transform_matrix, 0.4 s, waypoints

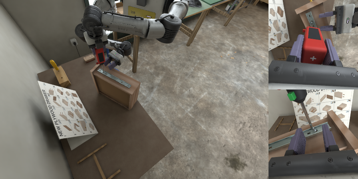R 515 -53 1094, 92 -33 -20, -34 -94 -4, 40. L 560 -61 1255, -12 -15 -98, -77 63 -1, 42. Base. Camera 976 298 1700, -50 -17 -85, -39 92 5
right matrix: 0.174 -0.344 0.923 0.515 -0.103 -0.938 -0.331 -0.053 0.979 -0.038 -0.199 1.094; gripper: 0.040
left matrix: -0.623 -0.774 -0.116 0.560 -0.759 0.633 -0.154 -0.061 0.193 -0.008 -0.981 1.255; gripper: 0.042
base: 0.000 0.000 0.000

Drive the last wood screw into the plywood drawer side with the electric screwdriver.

right matrix: 0.173 -0.344 0.923 0.515 -0.103 -0.938 -0.331 -0.053 0.979 -0.038 -0.198 1.094
left matrix: -0.623 -0.774 -0.116 0.560 -0.758 0.634 -0.154 -0.062 0.192 -0.008 -0.981 1.256; gripper: 0.032
